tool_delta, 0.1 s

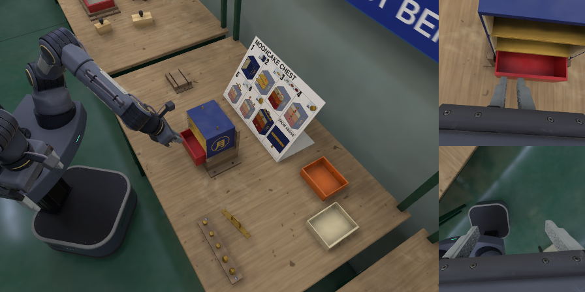R -427 680 354, 0 100 0, -17 0 -99, 110. L -148 903 665, 46 85 27, 51 0 -86, 16. Base. Camera 1023, 0 82 57, 100 0 0

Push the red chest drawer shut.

R500500500500500500500 L477513517501508501500 B500500500
